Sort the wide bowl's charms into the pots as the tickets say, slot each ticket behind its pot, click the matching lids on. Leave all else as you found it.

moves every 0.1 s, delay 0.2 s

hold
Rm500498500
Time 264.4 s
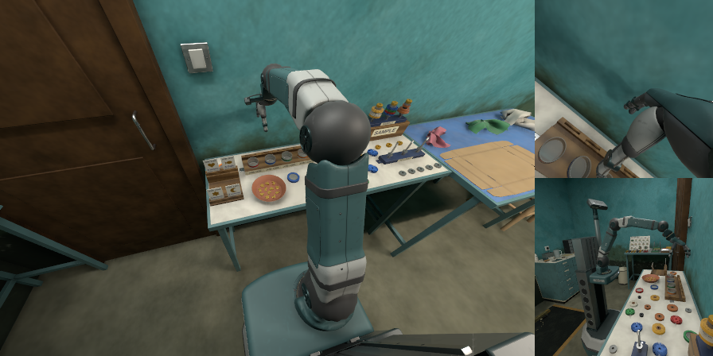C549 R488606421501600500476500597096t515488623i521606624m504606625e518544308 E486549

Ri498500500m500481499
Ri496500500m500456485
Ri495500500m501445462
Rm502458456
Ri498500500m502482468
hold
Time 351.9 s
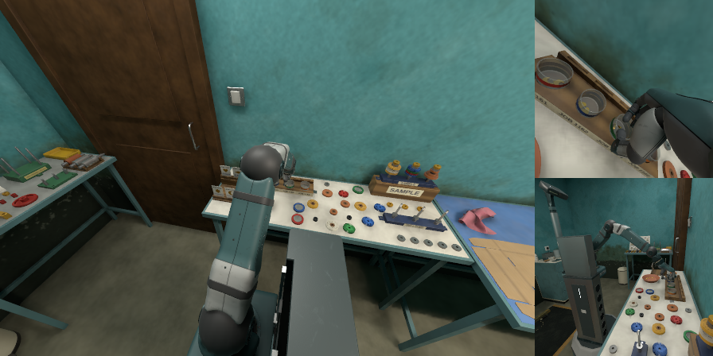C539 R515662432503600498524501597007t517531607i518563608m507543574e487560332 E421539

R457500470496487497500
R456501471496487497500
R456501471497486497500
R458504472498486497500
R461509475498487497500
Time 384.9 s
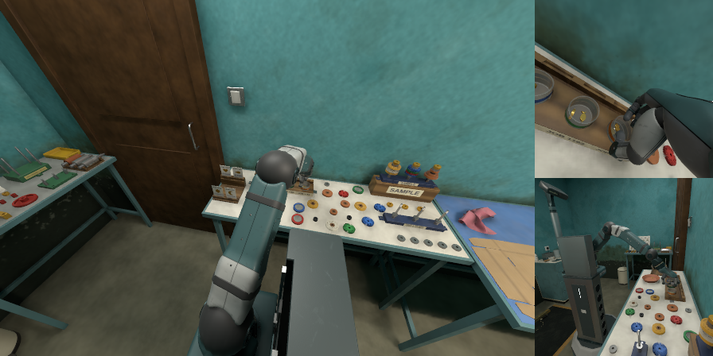C539 R536662432498600502545499589013t517527607i518566608m506544574e496565334 E421539

R451500482502500505500
R450500483502499505500
R450500483502499505500
R450500483502499505500
R450501483502499505500
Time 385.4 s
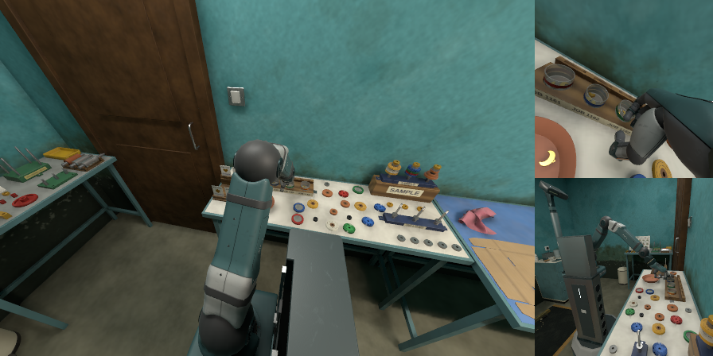C539 R510662422489599507545499589013t517527607i518566608m506544574e486555326 E421539

R450502483502498505500
R453505484501498505500
R457509486501498505500
R466514489501498504500
R478518493
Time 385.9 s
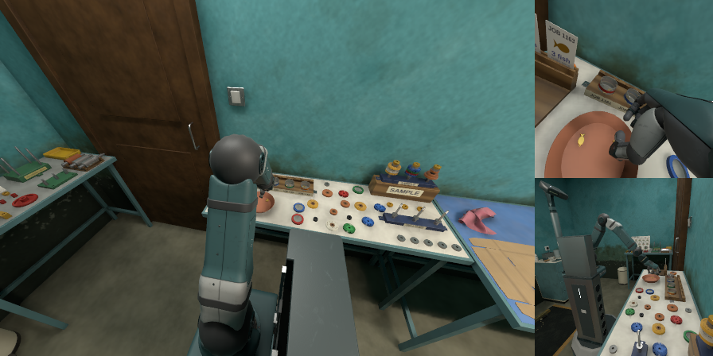C539 R485664414480597510542499591013t517527607i518566608m506544574e477550320 E421539

R489516497
R495508500500500501500
R498502500
hold
hold
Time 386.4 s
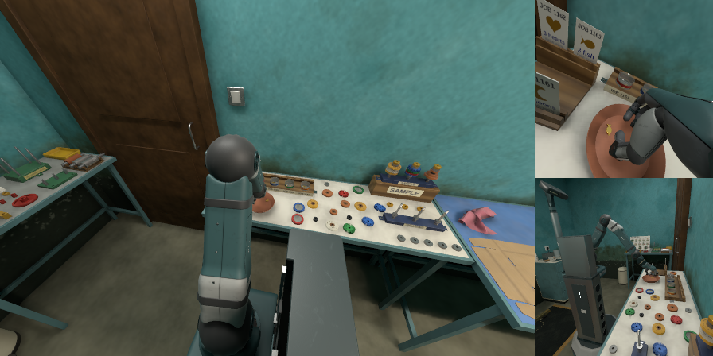C539 R479670412478597510541500591013t517527607i518566608m506544574e476552323 E421539

R499500499498497498500
R497501498495493496500
R496501497493490494500
R496502496493487492500
R495502495492486492500
R495501495492486493500
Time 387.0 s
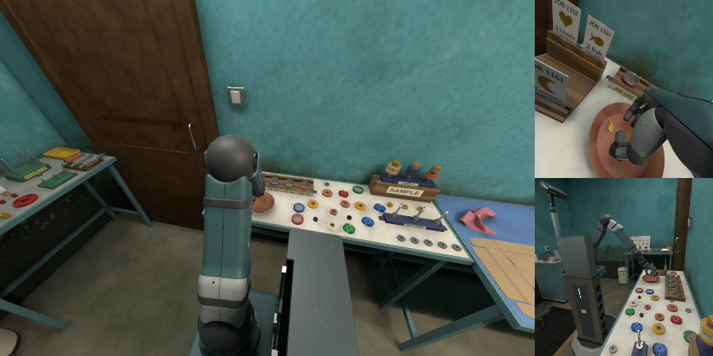C539 R478671410484599501531504595013t517527607i518566608m506544574e475552323 E421539

R495501496493487494500
R496503497494489495500
R497508497496493497500
R498512499498496498500
R499511499499498499500
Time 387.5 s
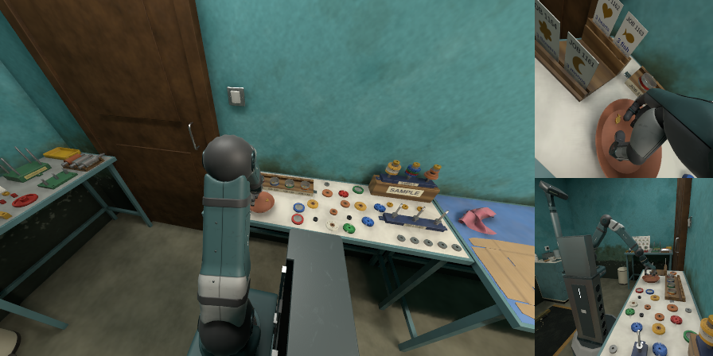C539 R476672407498599486509514599013t517527607i518566608m506544574e474553325 E421539

R500507500
hold
hold
R501502498i499501501
R502501497
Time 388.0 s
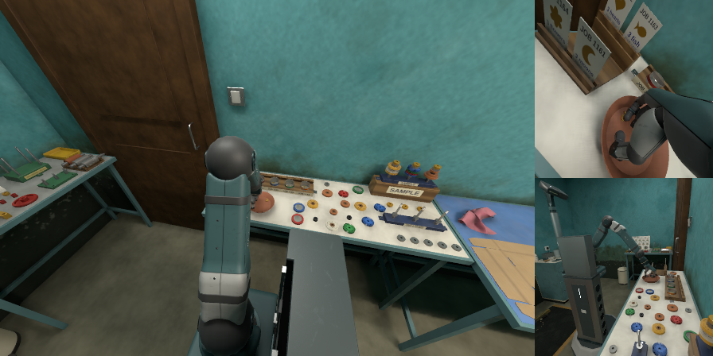C539 R476676407499599485506515599013t517527607i518566607m506544574e474554327 E421539

R503501497500501500500i499502501
R504501497
R503498498499501500500
R501494499
R501491501501503501500
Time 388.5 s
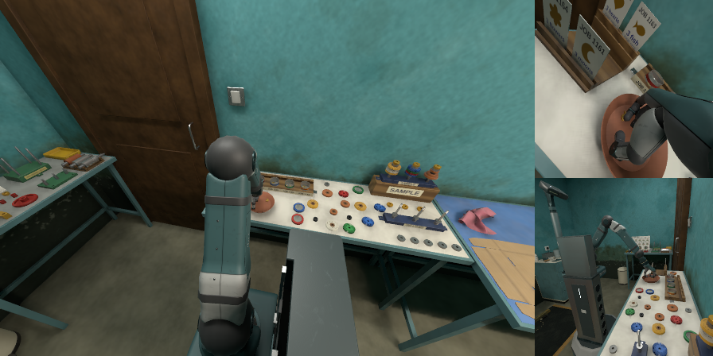C539 R477676406499599485507515599013t517527607i517567607m506544574e475554326 E421539

R502490502503506503500i500499500
R504494503505510504500
R504498504507512506500
R504499504508513507500
R505499504508513507500
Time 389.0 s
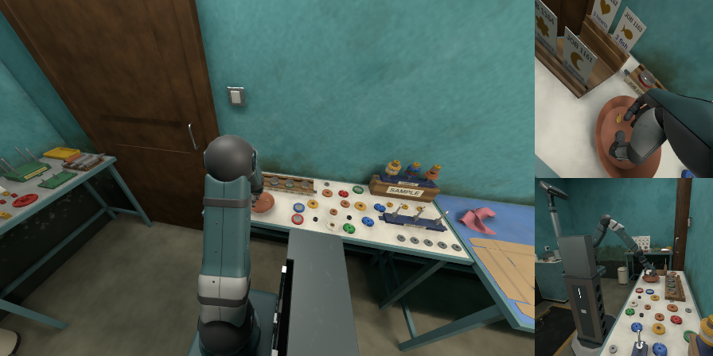C539 R478672407492599490518511598013t517527607i517567608m506544574e475552324 E421539

R505500504507512507500
R504500503506510506500
R503500502505508505500
R502500502504506504500
R502500501502504502500
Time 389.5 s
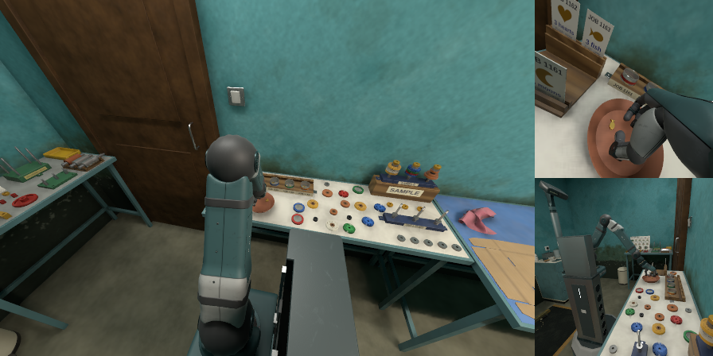C539 R480672410480598506538502592013t517527607i517567608m506544574e476552323 E421539

R501500500
hold
hold
R494504504500498500500
R488507507500497500500
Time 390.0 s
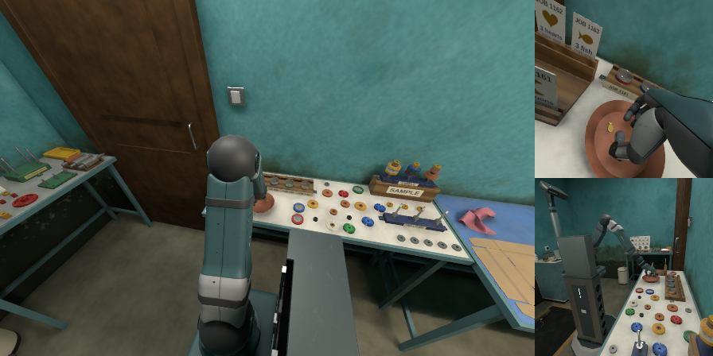C539 R480672410478597510542500591013t517527607i517567608m506544574e476552323 E421539

R490511506
R494512503
R498509501
R499506500
hold
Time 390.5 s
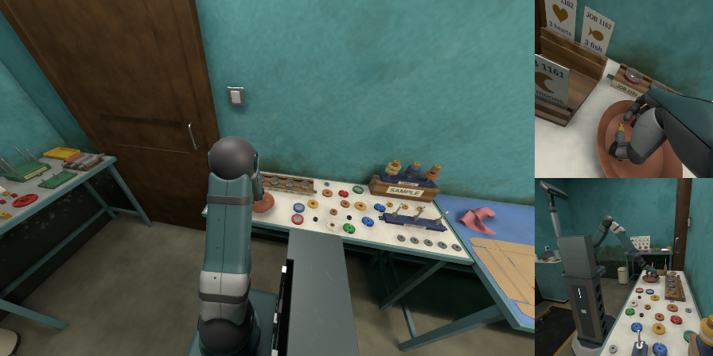C539 R476677413477597509540500592013t517527607i517567608m506544574e475555328 E421539

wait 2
Rt500505500i501495500
hold
Ri501495500
Ri500495500
Ri500495500
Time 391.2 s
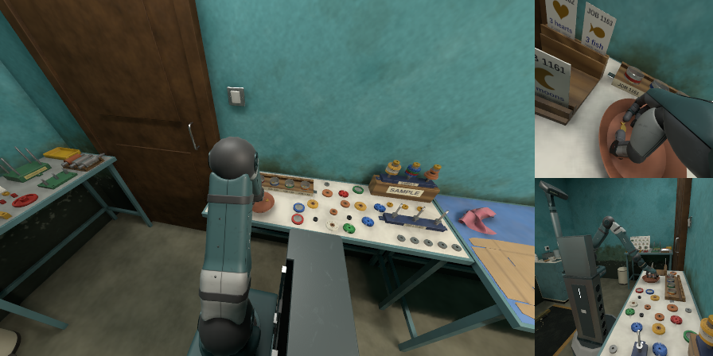C539 R476677413477597510540500592007t517531607i518563608m506544574e475556328 E421539

Rt500498500i500495500
Rt500499499i500499499
Rt500502498i500498498m500500498
Rt501505498i501496498m500500497
Rm500500497
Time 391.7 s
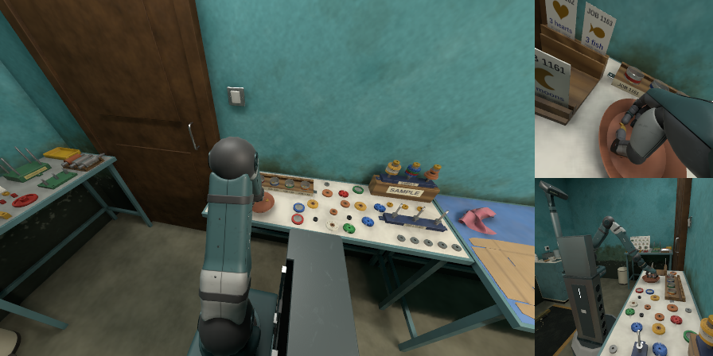C539 R476677413477597510540500592005t517531606i518558608m506544574e475556328 E421539

Rt500503501i500497501m500500502
Rt500503501i500497501
R500499500i500497501
Rt500503501
R500499500t499504500
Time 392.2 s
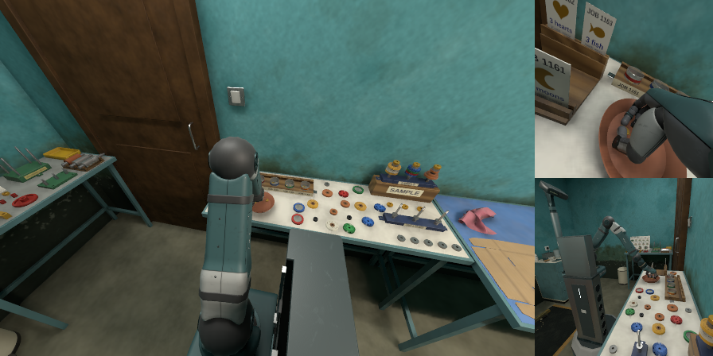C539 R476677413477597510540500592000t518537606i519553608m506544574e475556328 E421539

R500499500
Rt500504500
Rt501501499i501497499
Rt501503498i501495498m500500497
R500494500t500501498i500497498m500500498
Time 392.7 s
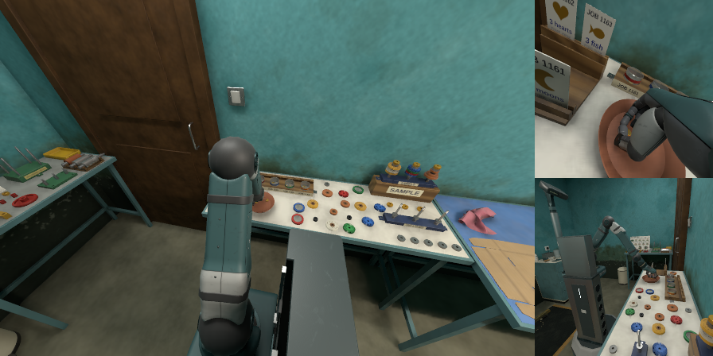C539 R476677413477597510540500592000t517540607i519552608m506544574e475555328 E421539

R501485499t500496501i499505499m500500499
R505482497t499490501i498513500m500500502
R511486494500502500500t500490499i498515500
R511492494500502500500t500491500
R505497497500501500500t500495500
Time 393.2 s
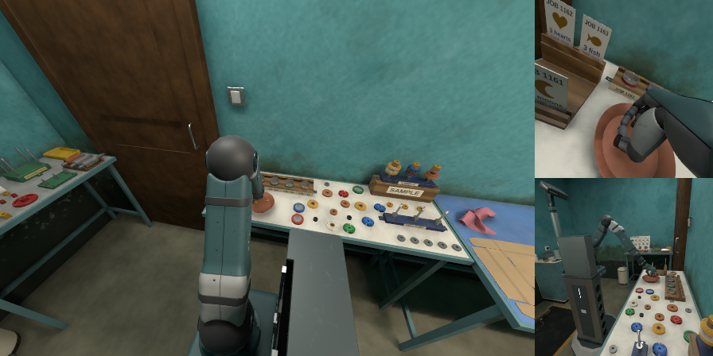C539 R478671412478597510540500591003t517534607i518559608m506544573e476552323 E421539

hold
hold
hold
R503500501500497497500t500505500i500495500
R505500502499493494500
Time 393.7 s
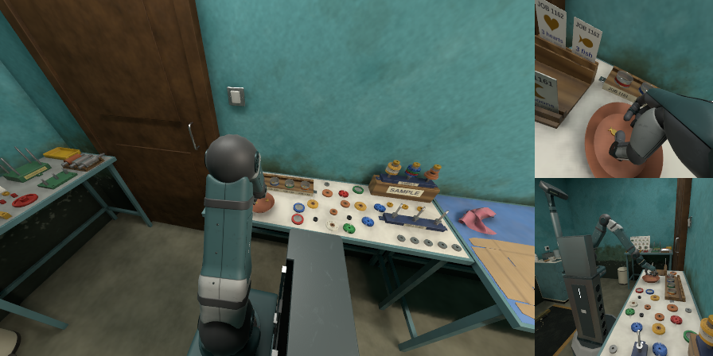C539 R480670411478597510542500591013t517527607i517567608m506544574e476551322 E421539

R507499502498490491500
R509499502498488489500t500500499i500499499
R509499502498487488500t500501500i500499500
R509499502498486488500t500498499i500498499
R509499503498486488500t501501499i501496499m500500497
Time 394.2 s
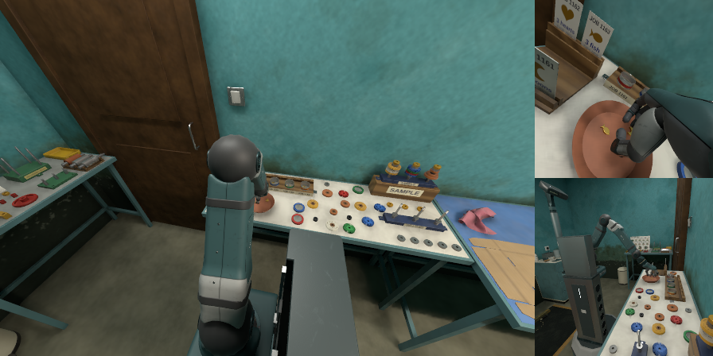C539 R484670411493600504523497597006t517532606i518562607m506544574e477552323 E421539

R510499503498486488500t500499500i500499500m500500501
R510500502497486489500t500502500i500499500m500500499
R509500502497486489500t500500501m500500502
R509499502498486489500t500501501i500501501
R510500501498486489500
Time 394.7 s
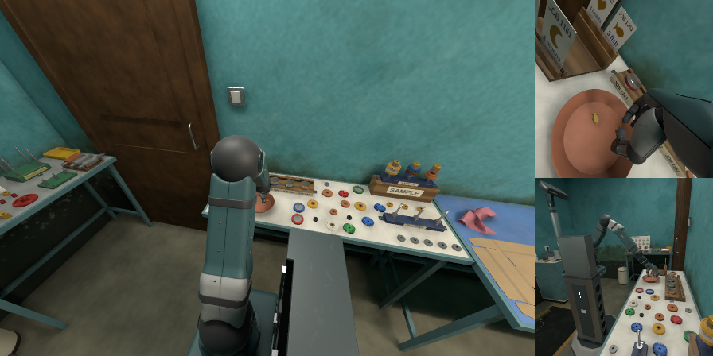C539 R490670413515599500496500600005t518532606i518560607m506544573e478553324 E421539

R509500501498487489500
R508500502498488491500
R506500501498490492500
R505500501499493494500
R503500500499496497500
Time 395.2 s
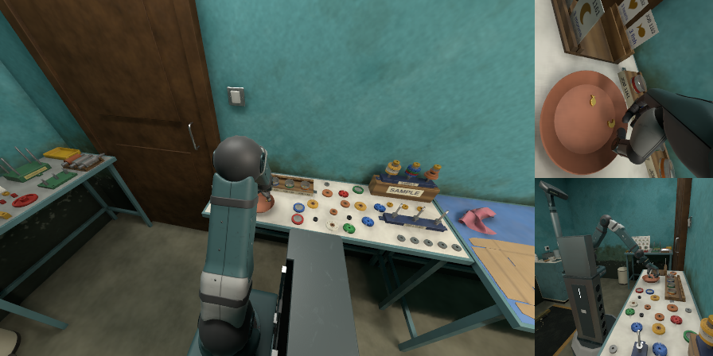C539 R495669413533594502474507596005t518533607i518561608m507544574e479553325 E421539

R501500500
hold
hold
R496501499501504503500t500498500i500502500
R492502499501508506500
R488502498502510509500
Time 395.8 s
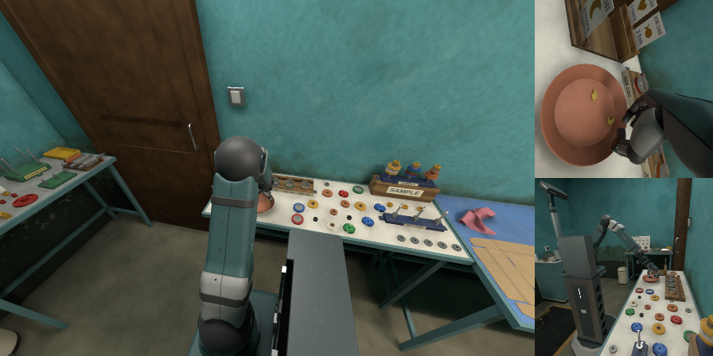C539 R496669414535594502471508595005t518533607i518561608m507544574e479553325 E421539

R485503498502512511500
R484503498502514512500
R484504498501514512500
R484504497501514512500
R484504497501514512500
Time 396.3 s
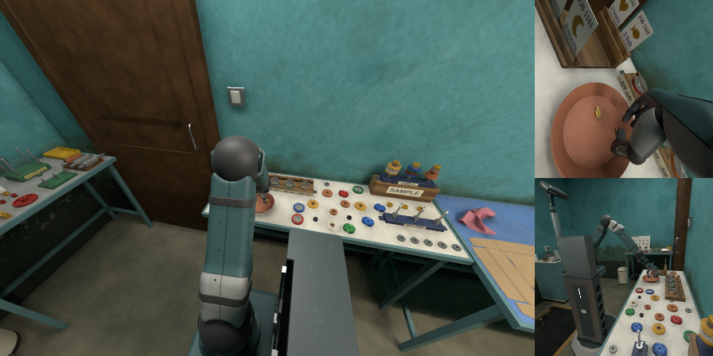C539 R488671412516599500492501600008t518531607i518563608m506544574e477553325 E421539

R485503498502512511500
R487504498501510509500
R491508498500507507500
R495512499500504504500
R498511500501502502500
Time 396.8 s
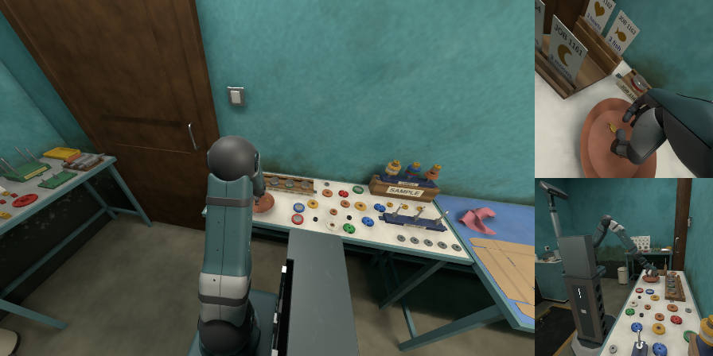C539 R480674411497600500514500599008t518531607i518563608m506544574e476554326 E421539

R499507500
R500504500500500500500
R500503500
Ri499500500
hold
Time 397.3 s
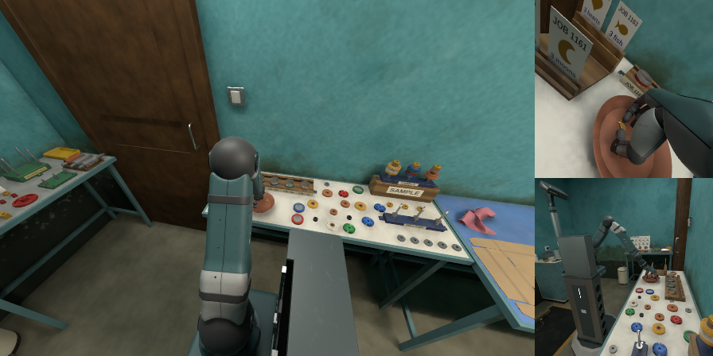C539 R479678411494600501518500598008t518531607i518563608m506544574e476555328 E421539

R500502500
hold
Rt500505500i500495500
R500500500
R500499500
R500498500i500495500
Ri501495500
Rt500498499i500500499
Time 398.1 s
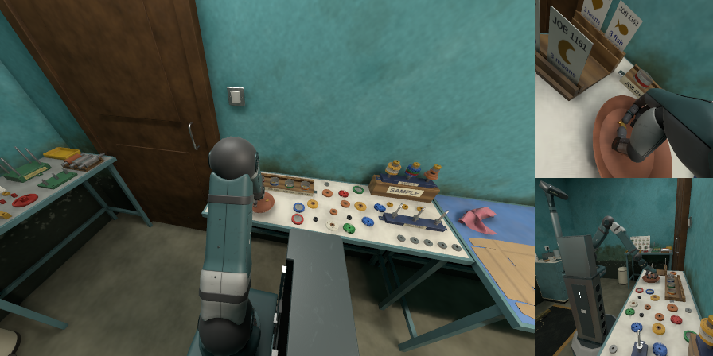C539 R479678411494600501517500598001t518535606i518559608m507544574e476555328 E421539

Rt500500498i500499498m500500498
R500499500m500500497
Rt501503499i501497499m500500497
R500499500m500500497
Rt500501500i500498500m500500497
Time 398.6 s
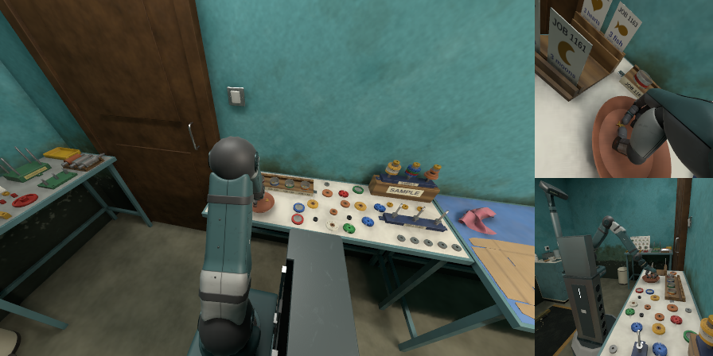C539 R479677411494600501517500598000t517535605i519556607m507544572e476555328 E421539

Rm500500497
Rt500502500
R500499500t500502499
R500497500
R500493499
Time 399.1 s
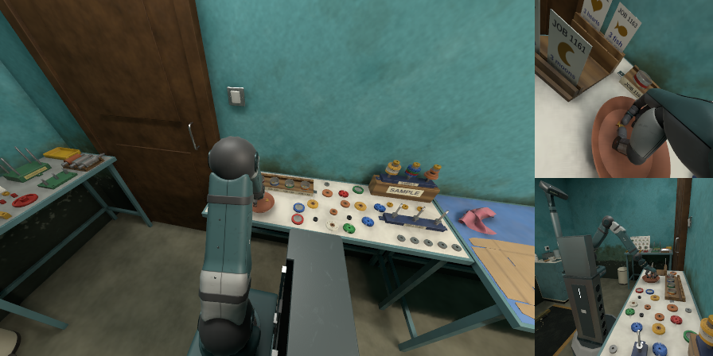C539 R479677411494600501517500598000t517535606i519556608m507544568e476555328 E421539

R500486499
R501479501
R506472504500500499500
R514469509500501499500
R526477516499503499500
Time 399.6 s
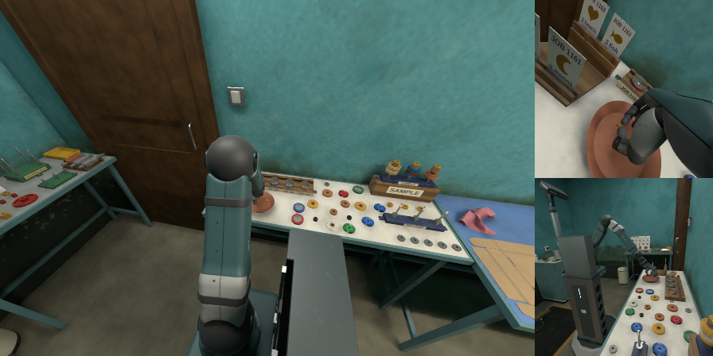C539 R479669411494600501517500598000t517535606i519556608m507544568e475551322 E421539

R536487522499505499500
R540496525500505498500
R541499525500505498500
R542500525500505498500
R543500525500505498500
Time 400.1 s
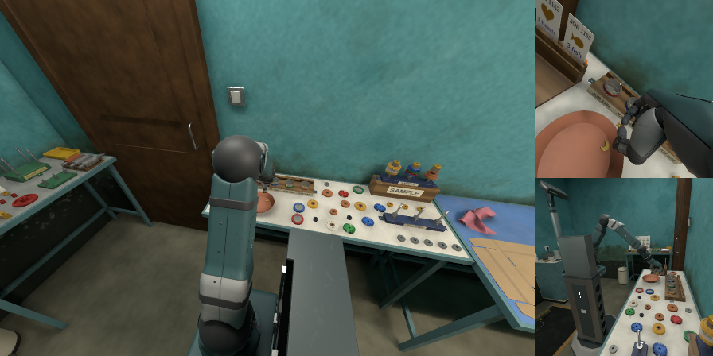C539 R496661422497600501524500597000t517535606i519556608m507544568e481554326 E421539

R542500525500504498500
R539500524500504498500
R534503520
R528506516500502499500t500503499i500497499m500500499
R519509510501502499500m500500498
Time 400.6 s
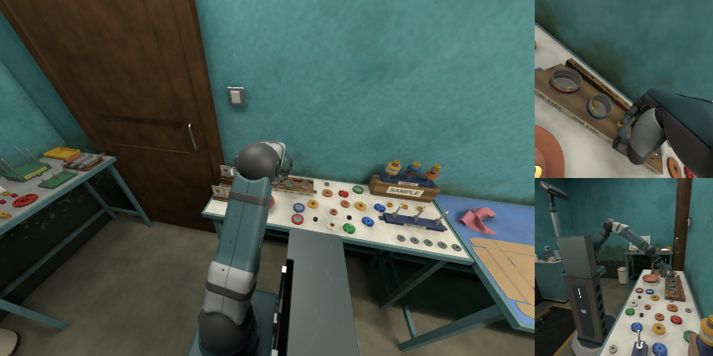C539 R517661435499600500532501595000t517535606i519556608m507544568e490564335 E421539

R511511505t500502499m500500499
R505508502
Rm500500501
hold
hold
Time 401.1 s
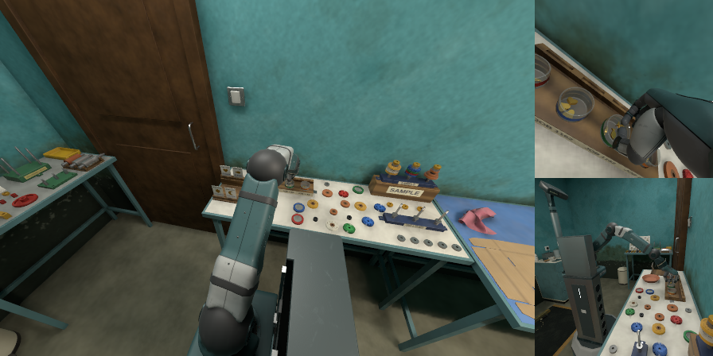C539 R525665439500600500534500594000t517535606i519556608m507544567e493569339 E421539

Rt500501499i500499499
Rt500499500i500499500
Rt500498500i500502500
Rt500495502i499505500m500500499
Rt500496501i499508500m500500502
Rt500498500m500499503
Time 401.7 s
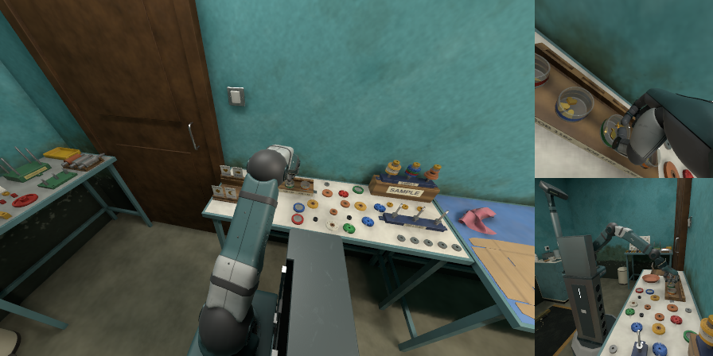C539 R525665439500600500534500594002t517533606i519556608m507544568e493569339 E421539

Rm500500505
Rm500500504
Rm499500503
Rm499500502
R497496497499499499500
